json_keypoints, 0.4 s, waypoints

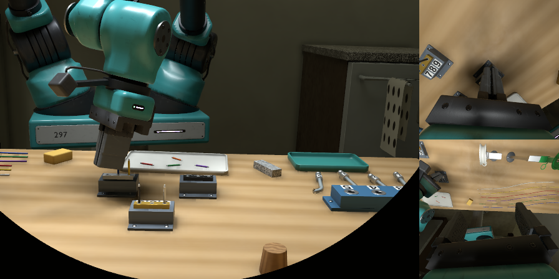R 643 -309 1145, 0 0 -100, 0 -100 0, 94. L 697 -71 874, 9 -24 -97, -94 -35 0, 2. Camera 1346 -107 1067, -93 27 -24, 27 96 3
{"right": {"points": [643.2, -308.9, 1264.9, 643.2, -251.9, 1144.9, 643.2, -365.9, 1144.9]}, "left": {"points": [686.6, -41.6, 989.8, 686.9, -74.6, 873.9, 707.3, -67.0, 873.8]}}

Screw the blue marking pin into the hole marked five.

{"left": {"points": [699.2, -42.6, 990.1, 679.7, -67.8, 873.9, 698.6, -74.2, 873.9]}}
